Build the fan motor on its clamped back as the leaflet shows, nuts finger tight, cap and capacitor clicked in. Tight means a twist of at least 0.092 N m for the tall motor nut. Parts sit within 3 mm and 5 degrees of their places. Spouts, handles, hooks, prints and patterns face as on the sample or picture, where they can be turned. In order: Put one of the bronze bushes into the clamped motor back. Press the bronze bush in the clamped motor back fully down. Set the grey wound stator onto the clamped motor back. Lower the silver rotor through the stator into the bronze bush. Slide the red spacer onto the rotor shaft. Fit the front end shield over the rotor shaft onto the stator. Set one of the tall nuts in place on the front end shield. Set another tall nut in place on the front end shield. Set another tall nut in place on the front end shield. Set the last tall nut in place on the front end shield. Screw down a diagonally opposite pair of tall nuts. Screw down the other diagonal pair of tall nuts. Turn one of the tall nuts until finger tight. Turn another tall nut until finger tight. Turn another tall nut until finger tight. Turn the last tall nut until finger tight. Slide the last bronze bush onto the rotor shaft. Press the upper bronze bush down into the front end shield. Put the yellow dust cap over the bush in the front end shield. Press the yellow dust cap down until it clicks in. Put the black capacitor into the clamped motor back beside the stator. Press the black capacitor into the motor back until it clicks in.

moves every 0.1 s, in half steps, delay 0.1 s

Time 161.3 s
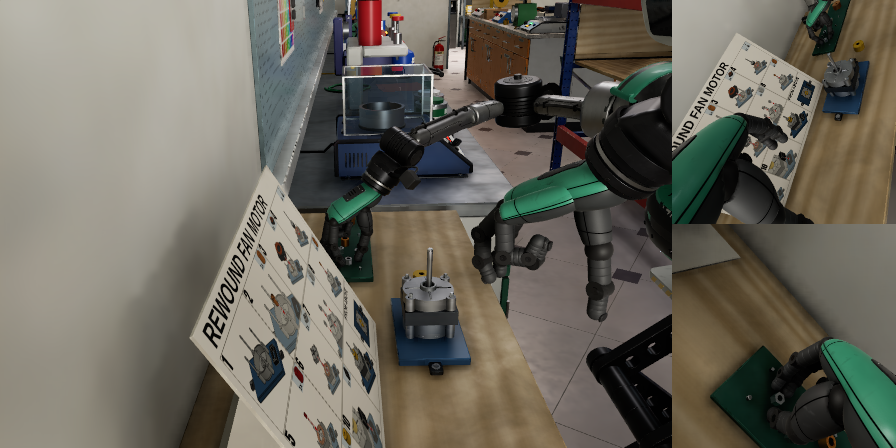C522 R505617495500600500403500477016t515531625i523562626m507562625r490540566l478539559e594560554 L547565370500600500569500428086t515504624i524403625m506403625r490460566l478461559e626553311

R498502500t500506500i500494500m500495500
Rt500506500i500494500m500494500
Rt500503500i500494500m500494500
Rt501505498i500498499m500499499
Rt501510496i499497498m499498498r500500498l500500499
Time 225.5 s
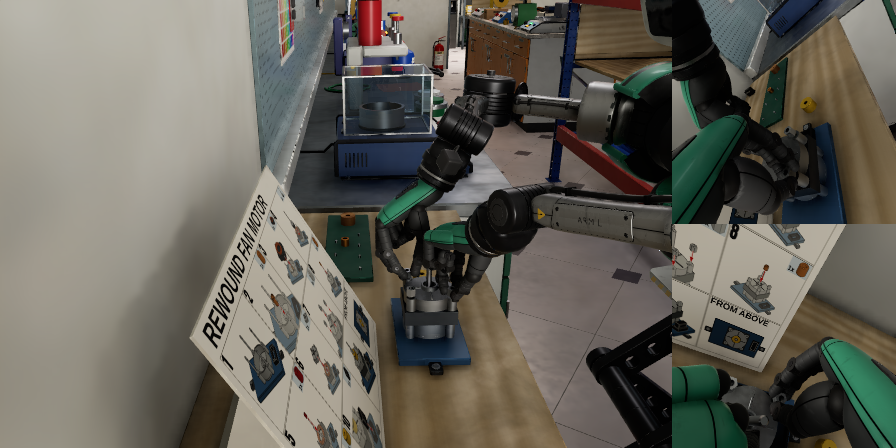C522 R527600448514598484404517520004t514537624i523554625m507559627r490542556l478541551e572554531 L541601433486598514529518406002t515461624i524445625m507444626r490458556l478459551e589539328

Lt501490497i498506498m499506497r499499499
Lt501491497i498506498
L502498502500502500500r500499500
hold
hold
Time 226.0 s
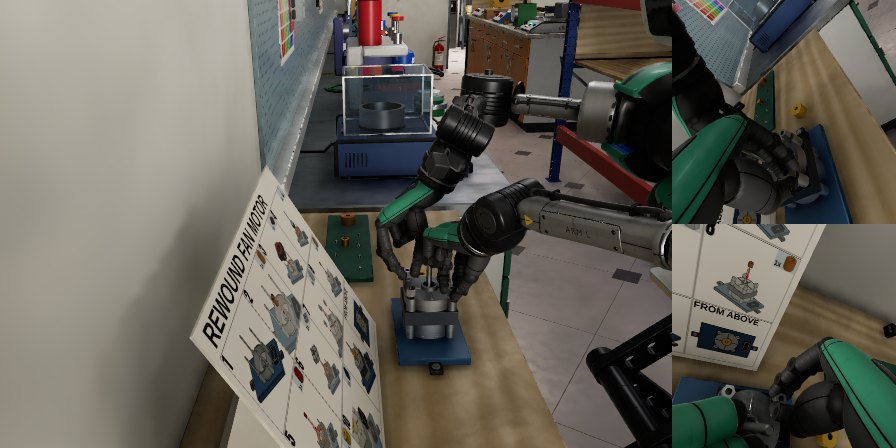C522 R526600448514598485408518534004t514537624i523554625m507559627r490542556l478541551e570553527 L541601433486598515514517403002t515462624i524445625m506444626r490457556l478458550e588543328

Rt505516494i499495498r500501500
hold
hold
L504496501
hold
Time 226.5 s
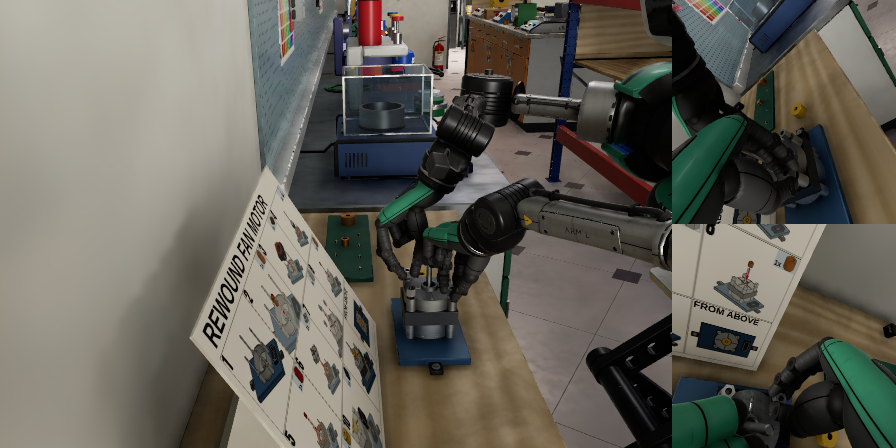C522 R526600448514598485408518534004t515537624i524554625m507559627r490543556l478541551e571553527 L541601433486598515514517403002t515462624i524445625m506444626r490457556l478458550e588543328

Lt501489496
Lt501488496i498507498m500506497
Lt501486495i498507497m500507496
Rt502508498i499498499m499493497 Lt501493498i499504499m500504498
R504498499t500499500i500499500m500499500 L504498501500498500500t501500500i501500500m500500501
R502498500500490500500i500501500m500501500 L504498501500492500500t500501500i500499500m500499500
R502498500498478502500t500498500i500502500m500502500 L504498501502480498500t500502500i500498500m500498500
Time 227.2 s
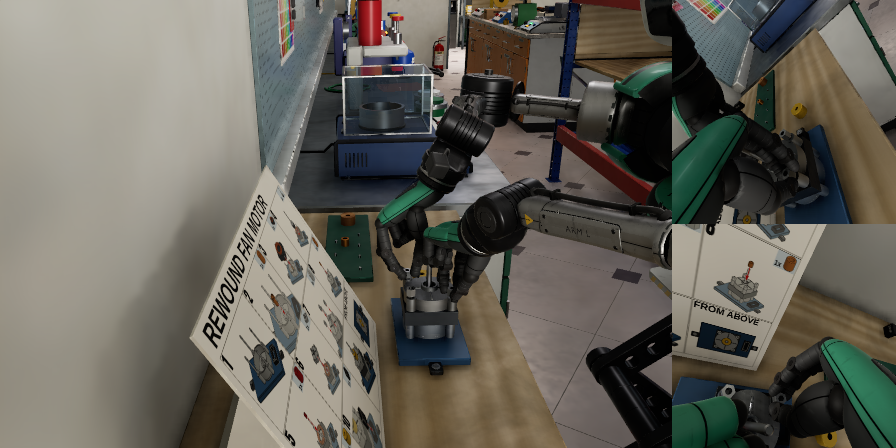C522 R526600448514598485408519534005t515537625i524554625m507559627r490543556l478541551e571553528 L541601433486598515515517403003t515463624i524445626m505444626r490457556l478458550e588543328

R502500502495464505500t500498500i500502500m500503500e516504528 L504498501505464495500t500502500i500497500m500498499
R502500502491450507500t500497500i500503500m500503500 L504500501507450493500t500502500i500497500m500497499e509494493
R502498502491442507500t500495500i500507500m500506499r500499502l500499501 L502500502509444491500t501506500i500493500m500494499r500502504l500501503e503520490
R502498502491440509500i500508500m500503499r500498506l501498505 L500500500509440491500t501505500m501494499r500501503
R500500502489430509500i499506500m500501499r500499505l500499504 L500500500511430489500t501503500m501495499r500502507l501502506
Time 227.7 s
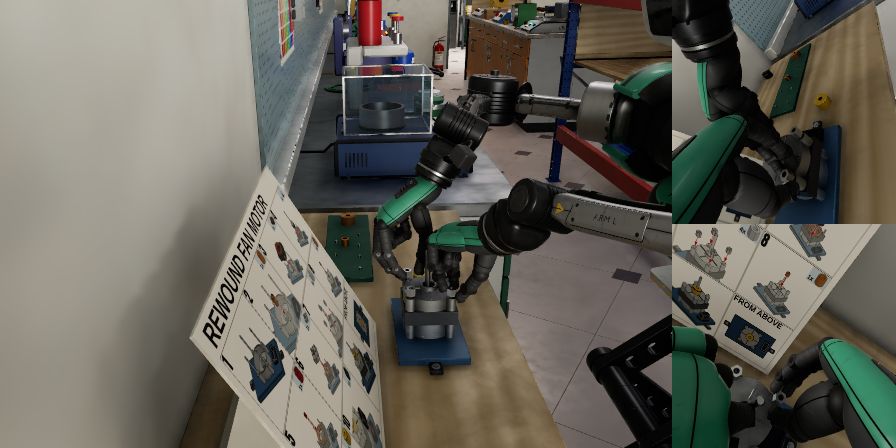C522 R527600448515598486401514493015t515532625i524560625m507564626r490542557l478541552e575555535 L541601433486598515553520417014t515468624i524439626m505438625r490458558l478459552e589542327

R498498502487420512500i500502500r500499503l500499503e531516538 L498498500513418488500t500501500m501497500r500500504l501501503
R498500502485414512500r500500502l500500502 L498500502515412488500m501500500r500500504
R498500502485410512500i500499500m499499499r500500503 L498498502515408488500m500502500r500500502l500500502
R496500502486408514500 L498500502512406486500r500500502e435492573
R496500502486404514500r500500502l500500502 L498500502512404484500r500500502
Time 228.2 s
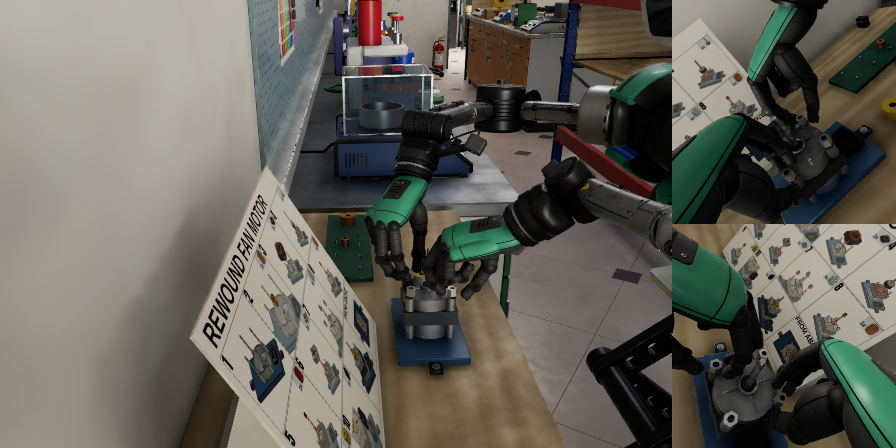C522 R527600448515598486434499425019t515530625i524564625m506564625r490541563l478540557e581560543 L541601433485598516597517481019t515470624i524436626m507436625r490459563l478460557e581545334

R498500500484402514500r500500502 L500498502514402484500r500500502l500500502e440492596
R498502500484398514500 L500500500514398484500
R498500500484398516500r500499501l501500501 L500500500512398484500r500501501e459488590
R500498498489430511500 L502500500509432489500l501500501
L502498500501472496500e493484525
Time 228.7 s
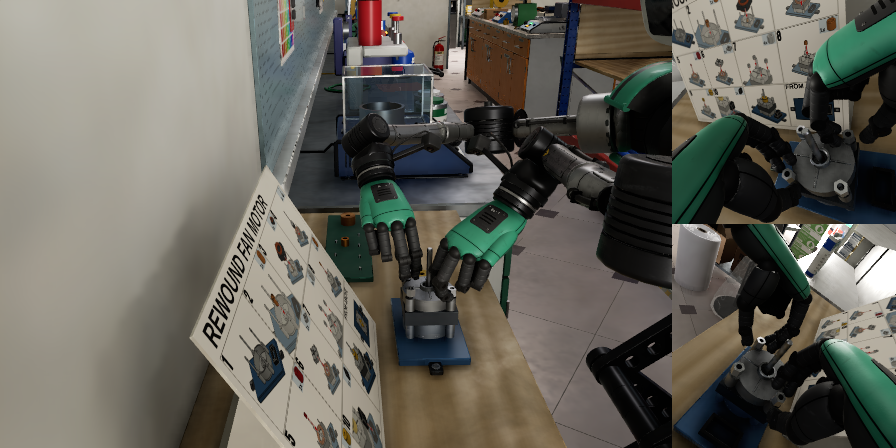C522 R526600449515598485511483402018t515530625i524563625m506564625r490541566l478539559e575569533 L541601434485598516580502560018t515470624i524436626m506436625r490459566l478461559e567543357

R502500500500496500500l500500501
R502498500500500500500
hold
hold
R500502500
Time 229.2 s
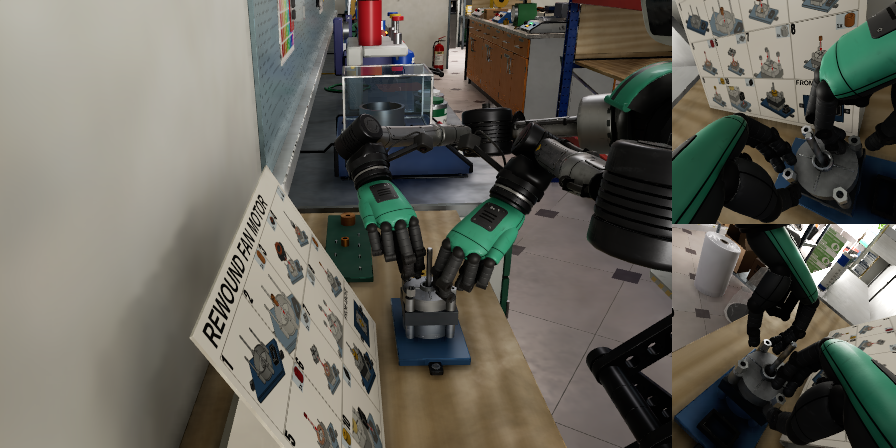C522 R526600449514598485523482404018t515530625i524563625m506564625r490540566l478539560e573569530 L541601434485598515572501569018t515470624i524436626m506436625r490460566l479461560e566541360

L500502500
hold
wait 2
Rt500506500i500495500m500496500 L500498498t500496500i500506499m500504500
L500498498500502500500i500506499
R500498500500502500500t500506500i500495500m500496500 Lt500496500i500506500m500504500
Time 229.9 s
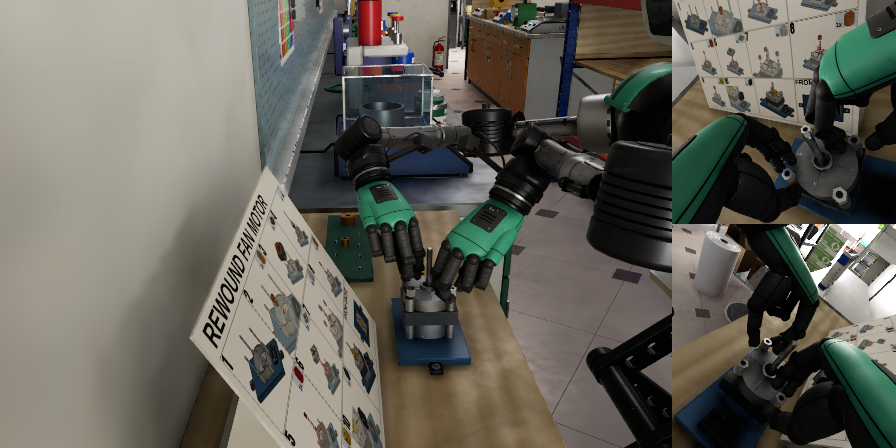C522 R526600449514598485523482404017t515531625i524563625m506563625r490540566l478539560e573569530 L541601434485598514572501569017t515469624i524437625m506437625r490460566l479461560e566542360

Rt500506500i500495500m500496500 L500500500500502500500t500496500i499504500m500504500
R500500500t500500499i500495500m500496500 Lt500496500i499504500m500504500
R500500500502502500500i500494499m500496500 L500500500500502500500t500496500i500505500m500504500
R500500500502510498500t500503499i500498499m501500500 L502500500498508500500t500498499i500501499m500501499
R500500500504522498500t501510498i499497499m500498499l501500499 L502500500496520502500t501492497i499503498m500503498r500500498l500500499
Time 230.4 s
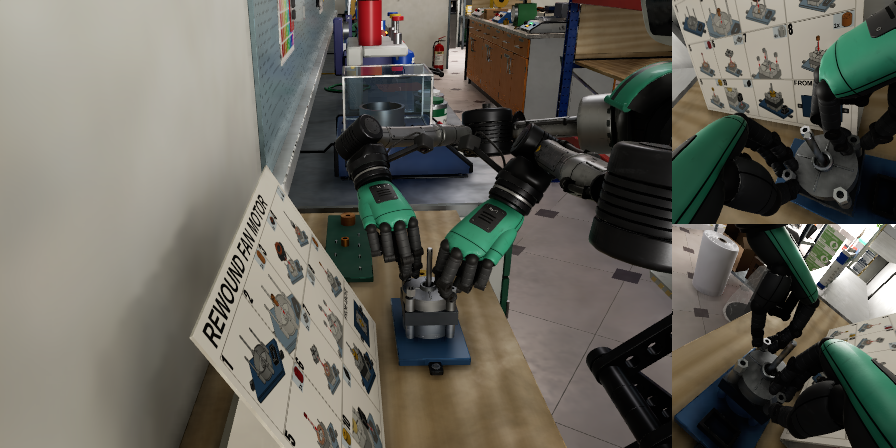C522 R526600449514598485521482404006t515535624i524556626m506557625r490540566l478539560e573569530 L541601434485598515573501568006t515465625i524444626m506442625r490460566l479461560e566542360

R500500502509556493500t502517495i498496498m500496497r500500497l501500497e526486545 L500500500491556509500t501486495i498505497m499505497r500500497l500500497
R502498502513590488500t502516495i498494498m499494497 L502500500488590514500t501488496l501500497e537492427
R504498498514600486500i498492497r500500497 L502498498486600516500t501488496r500500497
R502498498512598486500t501514495i498490496m500494497r500500497l500500498 L502500498486598516500t501488496i499507498m500505498r500500497l501499498e557504408
R502498498512596486500t502515495l501500498 L500500498486596516500l500500498
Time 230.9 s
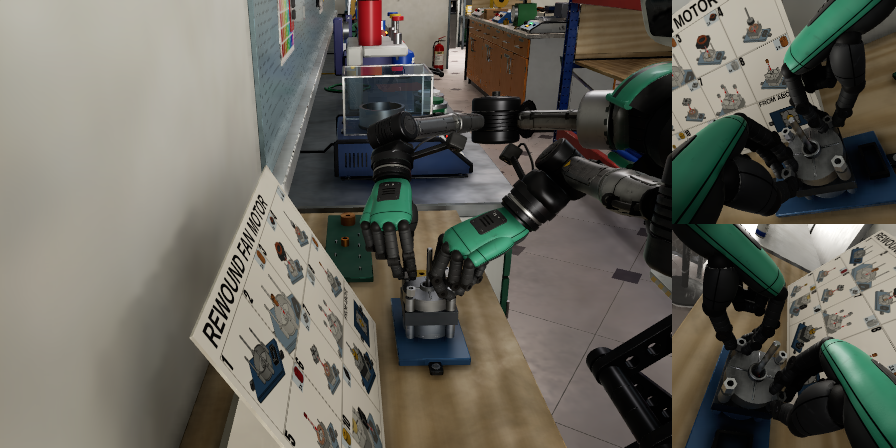C522 R526600449514598486464492407003t515539624i524556626m506557625r490540563l479539557e580565541 L541601434486598515598512516003t516462624i524444625m506443624r490460563l479461557e573541346

R502498498512594486500i498492497r500500497l501500498 L500498498488592514500t500488496r500500497l500500498e561508428
R500498498512590486500r500500497l500501498 L500500498488588514500m500506498l500500498
R500498498513584488500e477486475 L500500498489582511500r500499497l500499498e544490462
R500498498511578489500r500501497l500500498 L500500498489578511500
R500498498511572489500t503516494l500501498 L500500500489572511500m500508496r500499498l500499498e518472496
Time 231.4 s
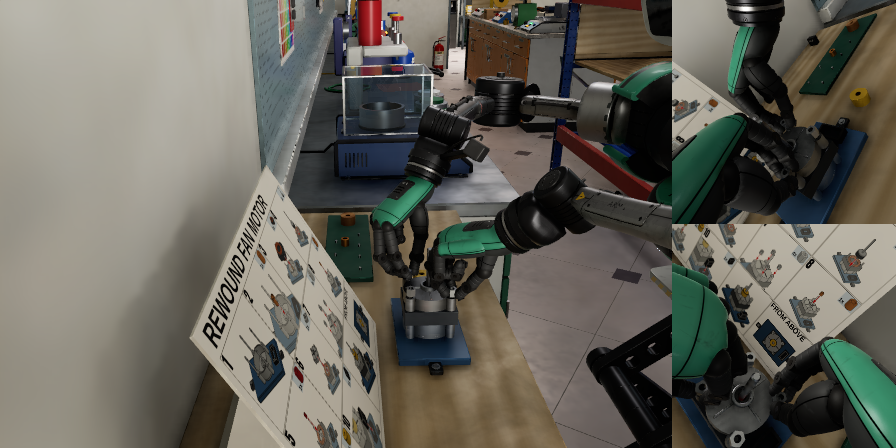C522 R527600448514598485407508464002t514538624i524555625m506556624r490540559l479540554e580557541 L541602433486598514575520437002t515461623i524445625m506443625r490460559l479460554e587541329

R500498498511564489500 L500498500491562509500
R500498498509558491500 L498498500493556509500r500499498l500499498
R500498500509554491500i498494498r500501499l500501499 L498498500493554509500e492528497
R500498500509548493500 L500498500493548509500
R500498500505528495500t503513496i498495498m500496499r499502499e487488473 L502498500497528504500r499498499
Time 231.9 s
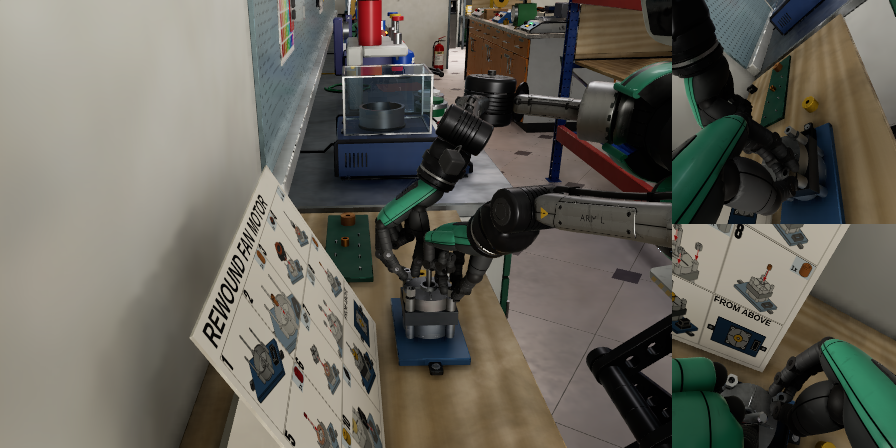C522 R527600448514598484404517522002t514538624i524555625m506556624r490541557l478541552e572554531 L541602433486598515527518405002t515462623i524446625m506443625r490458556l478458551e589539329

Rt503512496i499495498 Le496514499
Rt503514495
R502498500t503512496r500501500
Lt500490496m500507496
Lt500494498i498504498m500505497
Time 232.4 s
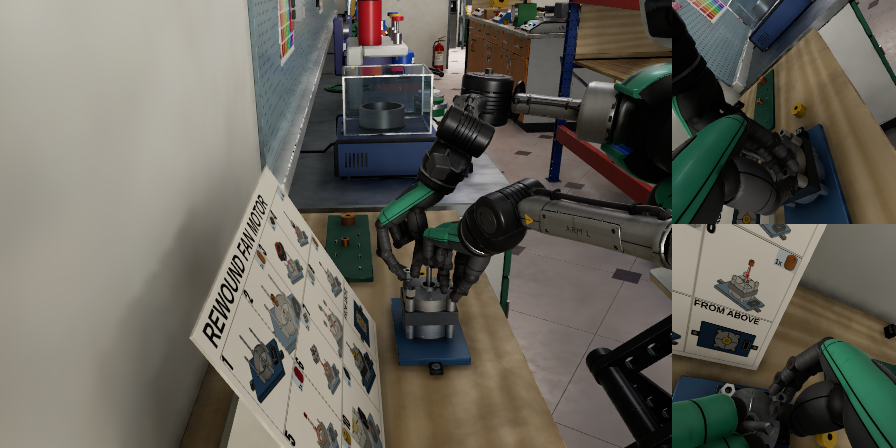C522 R527600448514598485408518534003t515538625i524555625m506556624r490542556l478542551e571553528 L541602433486598515515517403002t515461623i524446625m506443625r490457556l478458551e588543328

R502496500
Lt500493498
R502496498 Li499504499
hold
Rt503512496
Lt500493498
Rt501505498i499498499m500498499 Lt500497499i500502499m500502499
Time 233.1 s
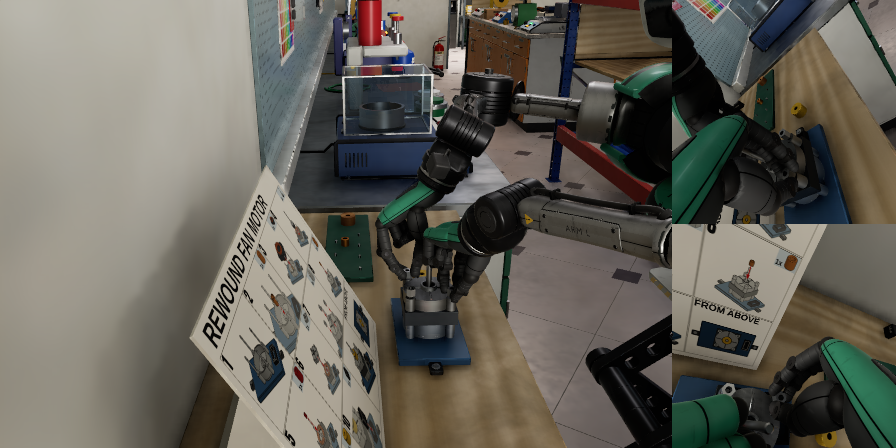C522 R527600448514598485408519534003t515538625i524555625m506557625r490543556l478542551e570552527 L541602433486598515515517403003t515462624i524445625m506443625r490457556l478458551e588543328

Rt500499500i500501500m500501500 Lt500501500i500499500m500499500
R502498500498490500500i500501500 L500498500502490500500
R502498500496476502500t500498500i500501500m500502500 L500498500504478498500t500502500i500498500m500498500
R502498500495462505500t500498500i500502500m500502500 L502500500505462495500t500502500i500497500m500498500
R500500500493450507500t500496500i500503500m500504500 L502500500507450491500t500504500i500496500m500496500e507494495
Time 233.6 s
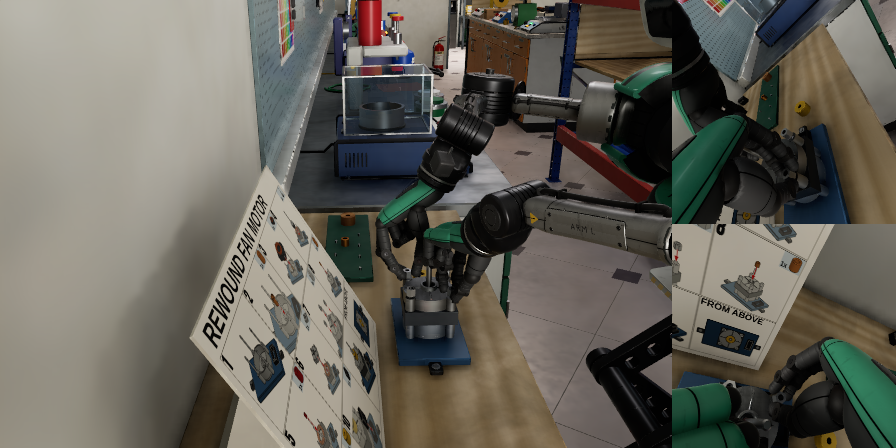C522 R527600448515598485405518526007t515536625i525557626m506559625r490543556l478542551e571553529 L541601433485598515523518404006t514464624i524444625m506441625r490457556l478458551e588541328

R500500500491444509500t500494500i500507500m500506500r500498503l501498502 L502500500509444491500i499495500m500496500e501520492
R500500500491440509500i499505500m500506500r500498506l500499503 L500500500509440491500
R502504502489430509500m500503500r500499505l500499504 L500502500511430491500i500499500
R499500504487420512500m500499500r500499503l500499503 L498498502513418488500
R499500504487414512500r500500502l501497504 L499498504515412488500e455502542
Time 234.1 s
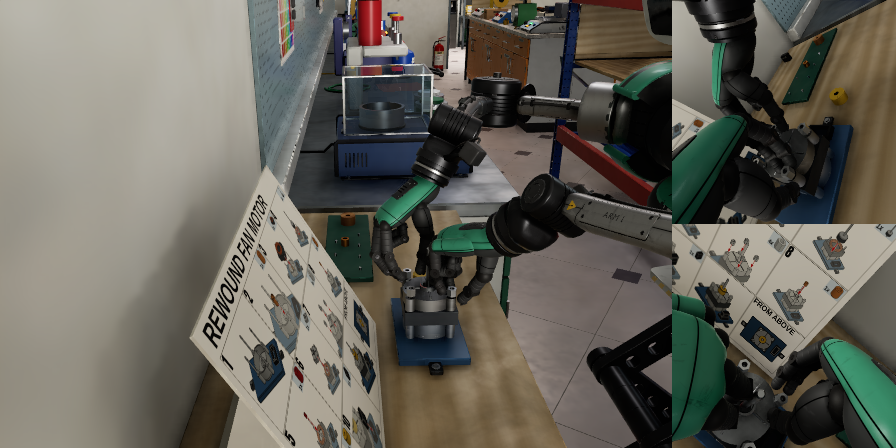C522 R527600448515598486403511479019t515531625i524563625m506566625r490541560l478541553e578557540 L541602433486598514564520426015t514468624i523438625m506437625r490457556l478458551e588544327

R499498504485410512500m500498500r500500502l501498503 L499498504515408488500i500499500m500501500r500501501l500500501
R498500502486406514500r500500502l501500504e502526500 L498498502514406486500t500501500r500502504l500502504
R498500502486404514500r500500502l500500502 L498500500514404484500i500498500l500501503
R498500500486402514500r500500502l500500501 L498500500514400484500m500499500r500502506l501502505e439494594
R498502500484396514500r500500502 L500500502514396484500t501501501m500499500r500500504l501500503
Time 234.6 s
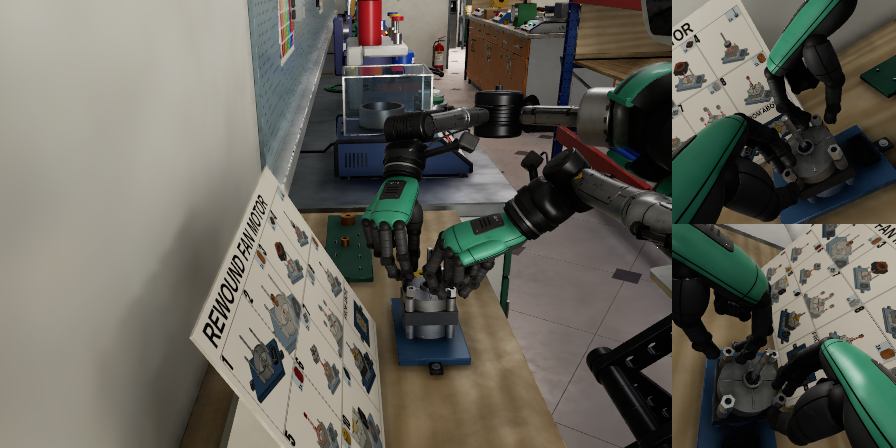C522 R527600448514598486457493410019t515530625i524563625m506564625r490541564l479539559e580564542 L541601433485598516599513509016t514468624i524438625m506437625r490458559l478460554e574544343

R498500500484400514500 L500500502512402484500r500500503l500500503e461484590
R500498498489436509500 L502500502507438489500r500500502l500500502
R502498498497476504500 L502498500501476496500r500500502
Lr500500502l501500501
L502498500r500500502l501500501
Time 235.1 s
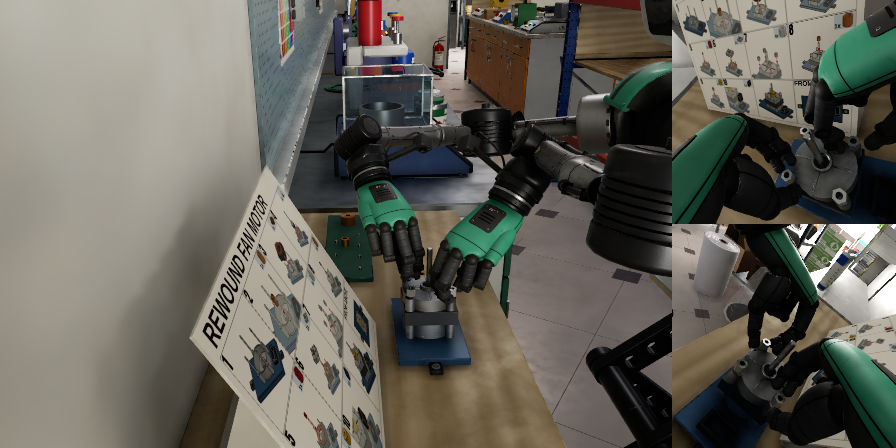C522 R526600449515598485522482404019t515530625i524563625m506564625r490541566l479539559e573569530 L540601434485598515573501569018t515470625i524437625m506436625r490459563l478460557e566542360

hold
hold
R500500502 Lr500501501l500501501
R498500502
hold
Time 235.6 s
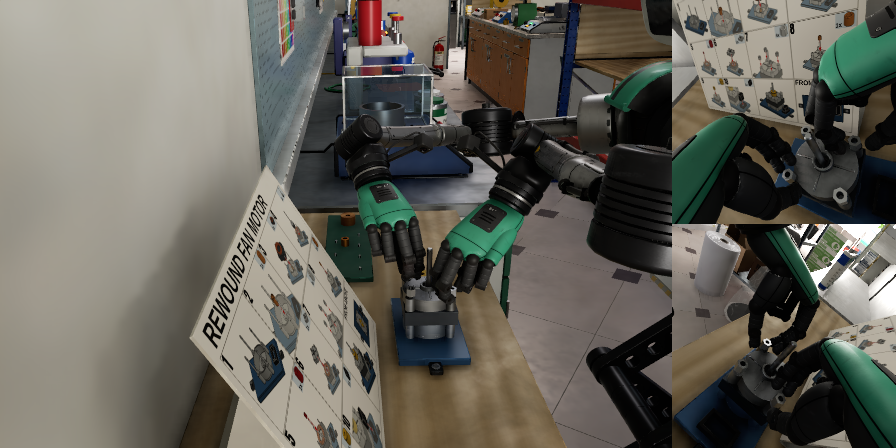C522 R526600449514598485523482404019t515530625i524563625m506564625r490541566l479539559e573569530 L541601434485598515572501569018t515470625i524437625m506436625r490459566l479460559e566542360

R500500500
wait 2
Rt500505500i500495500m500495500 Lt500494500i500504501m500505500
L502500500
R500500500500502500500t500505500i500495500m500495500 Lt500494500i500505500m500505500
Rt500505500i500494500m500495500 L500500500500502500500t500494500i500507500m500505500
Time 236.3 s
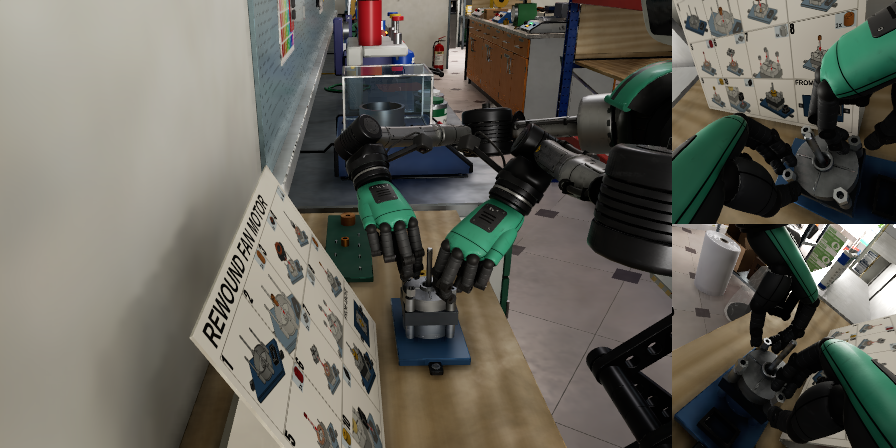C522 R526600449514598485523482404012t515533625i524560626m506560625r490541566l479539559e573569530 L541601434485598515572501569011t515466625i524439626m506440626r490460566l478461559e566542360

Rt500505500i500499500m500495500 L500500500t500499500i500507500m500505500
R502500500500502500500t500503500m500495500 L500500500500502500500t500499499i500501499m500506499
R500500500502508498500t501507497i499495498m500497498 L500500500498508500500t501487495i498506497m500505497r500500499l501500499
R500500500503522496500t502517493i498489496m499493495r500500498l501501498 L502500500496522502500t502475490i497510495m500508495r500500497l501499497
R502500500509556493500t503522491i498487496m499491495r500500497 L502500500491556509500t503471488i497512495m500510494e521484457
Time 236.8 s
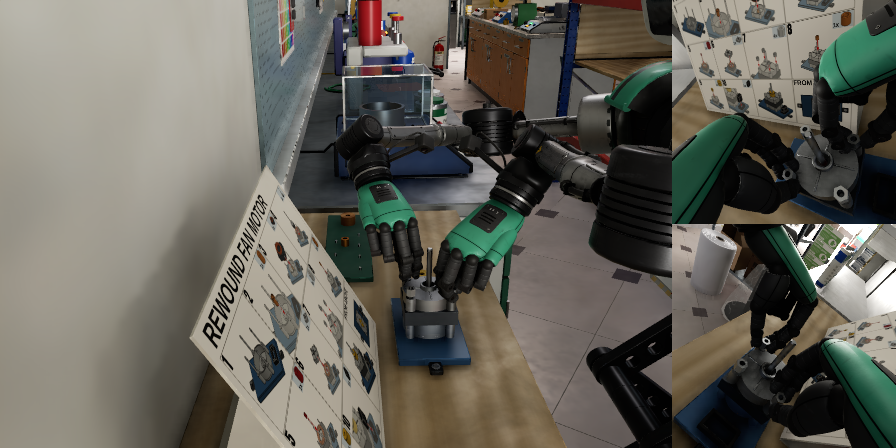C522 R526600449514598485520482404007t514536625i524558626m506556626r490541566l479539559e573569531 L541601434485598515574501568005t515465625i524444626m506444626r490460566l478461559e566542359

R504498499515590488500t503520492l501501497 L500500498488588514500t503473489m499511494r500500497
R504496499514602486500t502519492r500500497e538462558 L500498498486600516500t503472488i497513495m499512494r500500497l501500498e549494411
R502496498512598486500t503522490i497489495m500490495r500500497l500500498 L500498498486598516500t502471487i497515494m499513493l501500498
R502498498512594486500t503525488i496488494m500489494l500500498 L498498498486596516500r500500497l500500498e562510414
R502498498512594486500t504527487m500488493r500500497l500500498 L498498498486594516500t501473487i497516493r500500497l500500498
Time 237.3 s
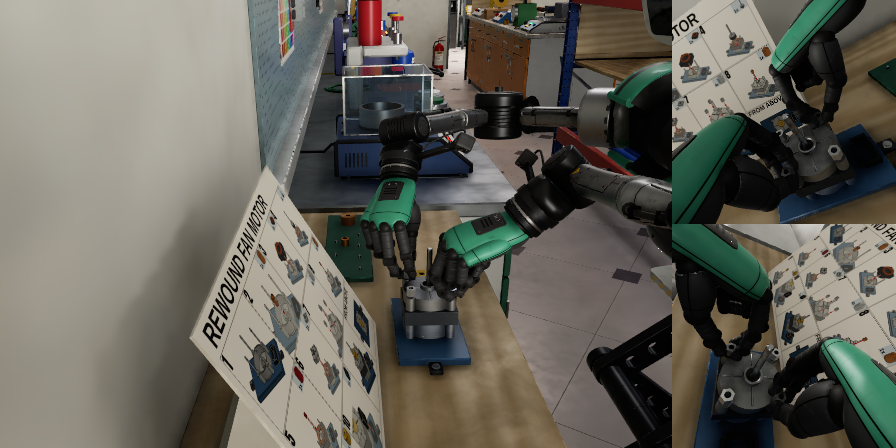C522 R526600449515598486448495415001t515539624i525554625m506555624r490541562l479540556e581563543 L541602433486598514599514499001t517460624i524443626m505445625r490460562l479460555e576540341

R502498498512590486500m499488494l500501498 L498498500488590514500l500500498e555504441
R502496498513584488500r500501497l500501498e479482474 L498498500489582511500r500499497l500499498e546488464
R502496498511578489500m498489495l500501498 L498498502489578511500
R500496498511572491500 L500498502491572511500e518474496
R500496498511562491500i497487494r500501498l500501498 L500496502493562511500r500499499l500499499
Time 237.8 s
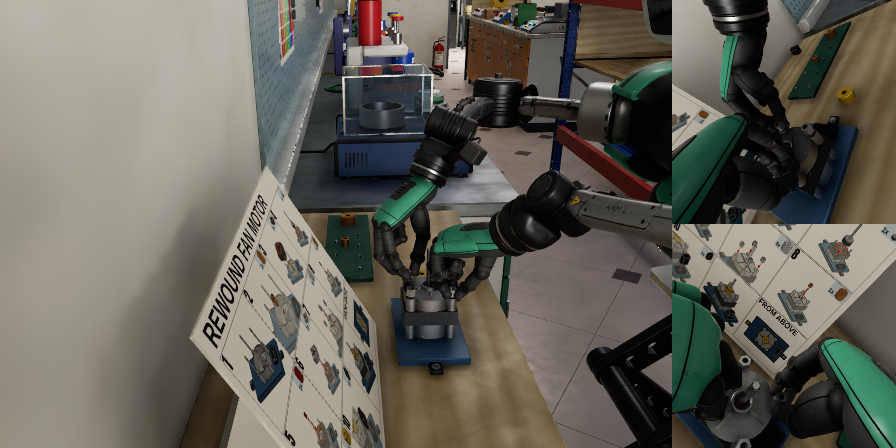C522 R527601448514598485405510471001t515539624i524555625m506555624r490541558l479541553e578557540 L541602433486598514571520432000t517459624i525445625m505446624r490460558l478460553e588539328

R498496500509556491500 L499496504493556511500
R498496500509554491500e472482455 L499496504493554509500e488524500
R500496500509548493500 L501496504495548507500t500475488i495515493r500499499
R500496500505528495500 L501496504499528504500
R500496502502510498500 Le494512501
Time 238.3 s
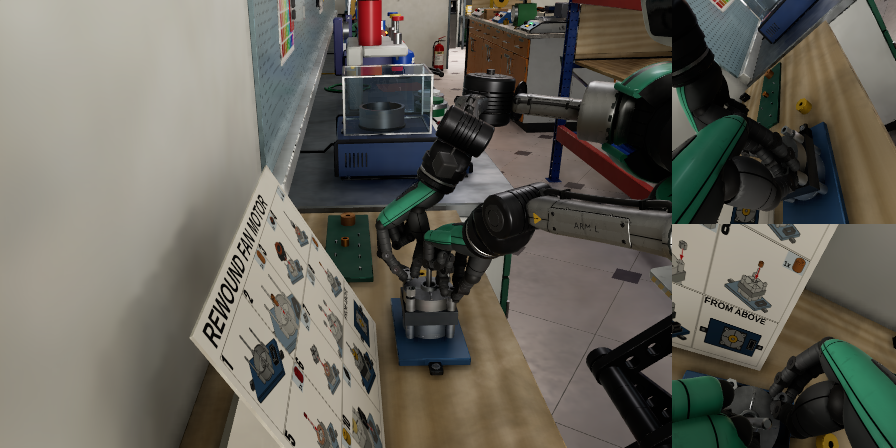C522 R527601448514598485406518530000t515539624i523554624m505554623r490542556l478542551e571553529 L541602432485598515519518403000t517459624i525445625m505446625r490458557l478459552e588541328

L503496506500502500500
hold
hold
hold
Rt503524489i497489496m501491496r499501500 Lt499477489i497515493m500510494r499499499
R500496502500496500500t501511496i499495498m501496498 L502496504500496500500t499489496i499507498m500504498r500499500
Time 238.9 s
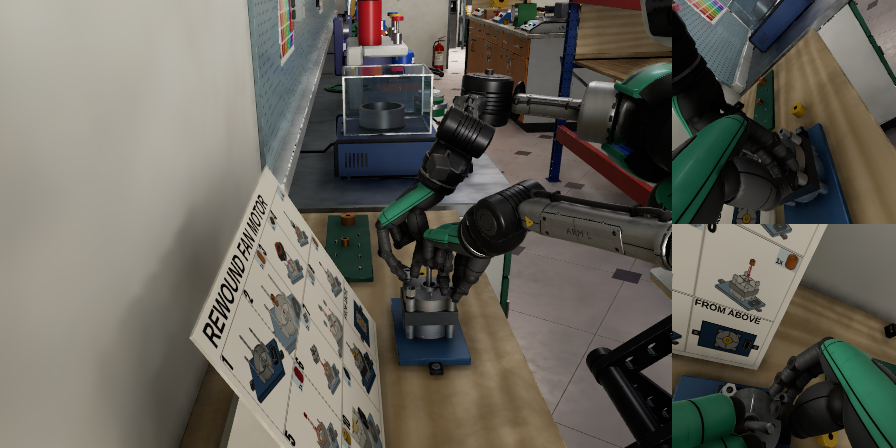C522 R527601448514598485408519534000t514539624i524554624m505554624r490542556l478542551e571553528 L541602432486598515514517403000t517459624i524444625m505446625r490458556l478459551e588543328

R500496502498486502500t500499500i500500499m499500500r500499500 L502496504502484498500t500501500i500499500m500499500r500501500
R500496502496472502500i500501500m499501500r501499500 L501496504503472496500r500501500
R500498502493458505500t500499500i500502500m499502500 L502498504507458493500t501501500i499497500m500498500e508484499
R500500502491448507500t500499500i500502500m500502500 L502500504509448491500t501501500i499497500e505506493
R500500502491444509500t500497500i500503500m500504500 L502500504509444491500t501502500i499496500m500496500
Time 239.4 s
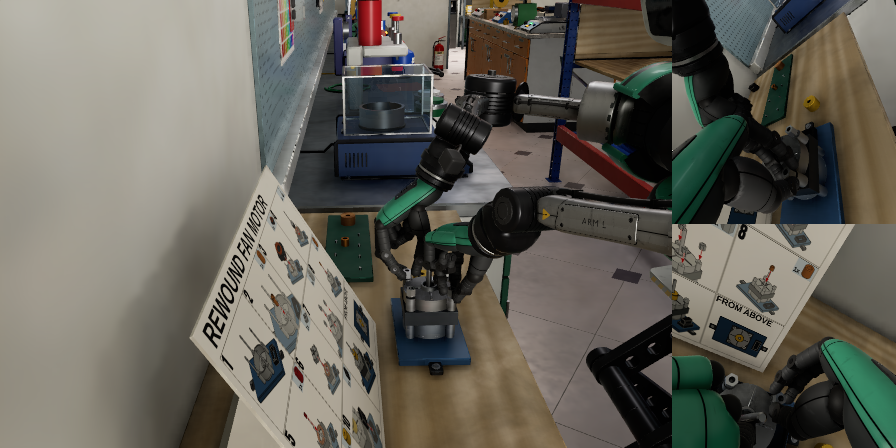C522 R527600448515598485402516510006t515536624i524557625m504556624r491542556l478542551e573554532 L541602433486598515538519410005t516463624i524442626m504443625r490458556l478458551e589540328

R500500502491438509500t500494500i500506500m501508501r499500503l501498502 L500500502509436491500t500507500i500494500m501493500r500500502l500501501
R500500502489426509500t500494500m501509501r499499503l500498505e531514540 L500500502511424489500t499508500i500496500m501492500r500501506l501502505
R500502502487418512500t500496500m502506501r499499507 L500498502513416488500t499506500i500498500m502493500r500501505l500501504
R500500502487412512500t500499500m501501500 L498498502515410488500t499502500m501499500l500501503
R500500502485408512500m501498500l501500504 L498500502514408486500r500500502l500500502
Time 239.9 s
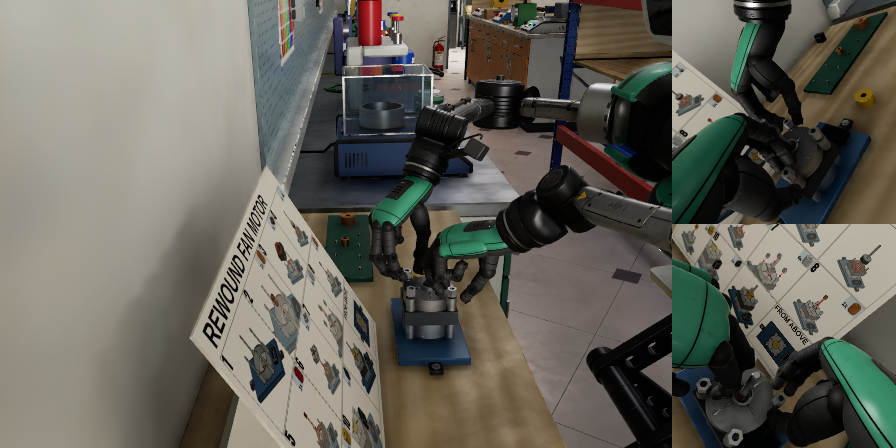C522 R527600448515598486416505446020t515530624i524563625m506565625r490541561l478540555e580558542 L541601433486598515587520455020t516471625i524436626m506434625r490459561l478460555e586543330

R498500502486406514500r500499503l501500504 L498500502514404486500r500500502
R496502502486404514500r500500502l501499503 L500500500512402484500t500499500m500501500l501500502e435494591
R498500500484400514500r500500502l500500502 L500500500512400484500r500500502
R500500498484394514500 L500500500514396482500r500500502l500500502e450500599
R500500498486408514500 L502500502512410484500r500500502l500500502e466484585
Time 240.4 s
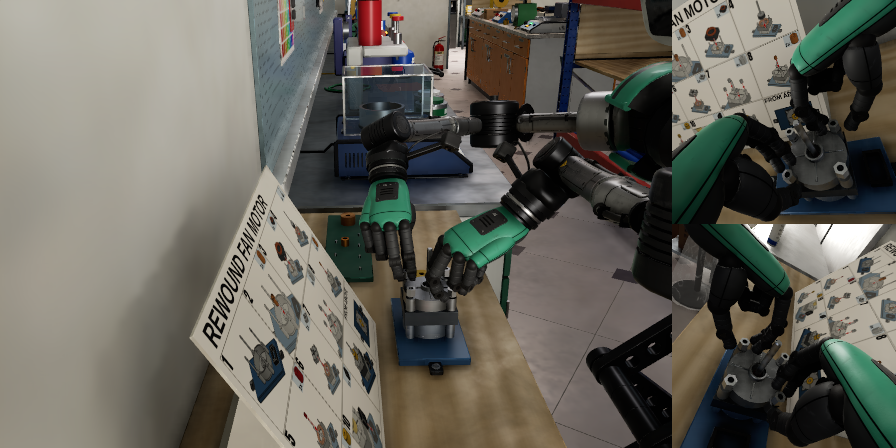C522 R526600449515598485490487401018t515530624i524563625m506563625r490540566l478539559e578567539 L540601434485598516590507542018t515470625i524436626m506436625r490459564l479460558e570544349

R500500498491448507500 L504500499505450491500r500500502
L504498499499484496500
hold
L502500500
L500502500500500500500
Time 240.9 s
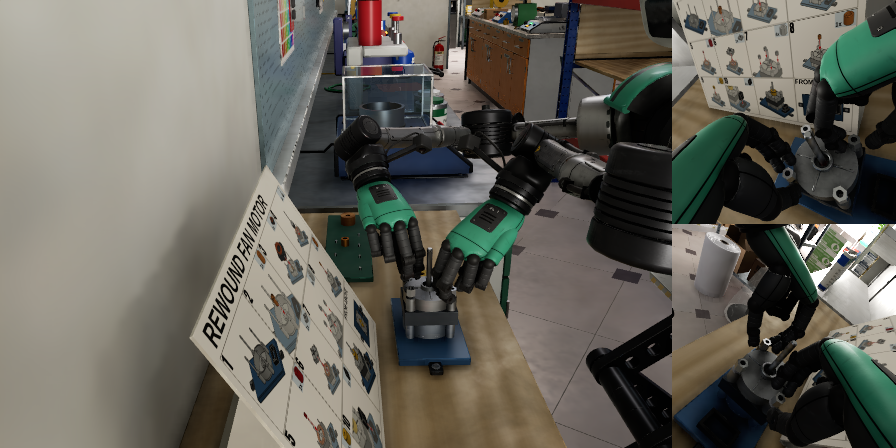C522 R526600449515598485523482404018t515530624i524563625m506563625r490540566l478539560e573570530 L541601434486598515572500569018t515470625i524436626m506436625r490459566l478460560e566542360

Rt500501500m500499500 Lt500498500i500502500m500501500
Rt500505500i500496500m500496500 Lt500495500i500505500m500505500
Lt500495500i500505500
Rt500504500m500496500 Lt500495500i500506500m500505500
R500500500500502500500t500504500i500496500m500496500 L500498500500502500500t500495500i500506500m500505500
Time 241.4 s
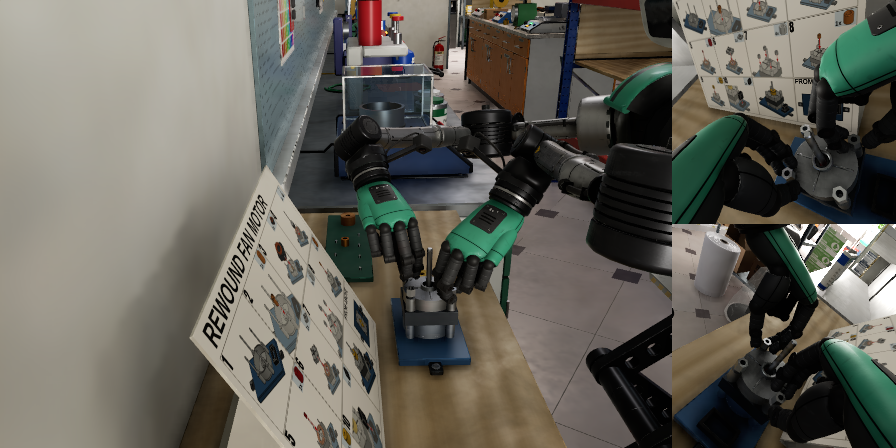C522 R526600449515598485523482404011t515534624i524560625m506560625r490540566l478539560e573570530 L541602434485598515572500569009t515465625i524441626m506440625r490459566l478460560e566542360

Rt500504500i500496500m500496500 Lt500495500i500506500m500505500
R502500500502502500500t500504500m500496500 L500498500500502500500t500496499i500503499m500502499
R502498500502508500500t500499500i499501500m500495500 L502500500498508502500t501485494i498506497m500506496r500500498l501500498
R500498500502516498500t500501500i499500500m500499500e510492515 L502500500496516502500t503475488i497511494m499511493r500500497
R502500502507548493500t501511497i499495499m500496498r500500499l501500499 L500500500493548507500t503471486i497513494m499513493l501500497
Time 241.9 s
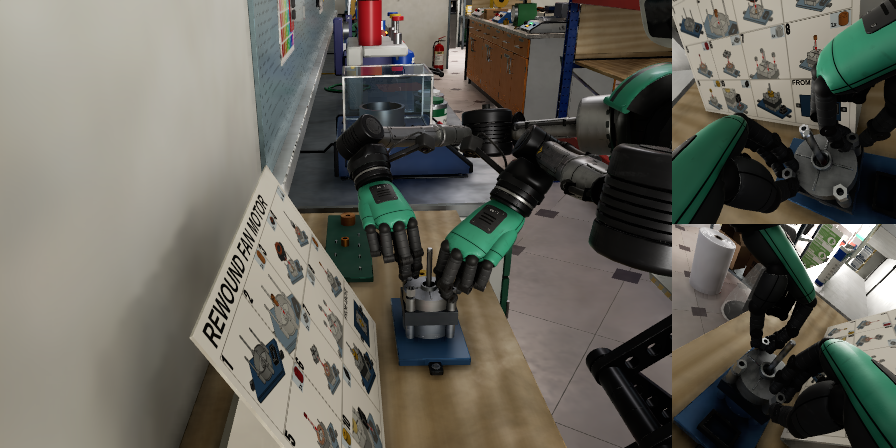C522 R526600449515598485519483403006t515535625i524557625m506556626r490540566l478539560e573570531 L541602434486598515575501567004t515463625i524444626m506443625r490459566l478460559e566542360

R502500502515584488500t503523491i498489496m499492495r500500497l501500497 L500498498488584514500i497514494m499513494r500500497e536482431
R504500499514600486500t504530486i497483493m499487492 L501498496486600516500r500500497l501500498
R502498500512600486500m499486492r500500497 L500498498486600516500l500500498
R502498498512598486500r500500497l501500498e517454524 L498498498486596516500t503474488i497515494m501511494r500500497l500500498e560508414
R501498496514596486500l501501498 L498496498486594516500
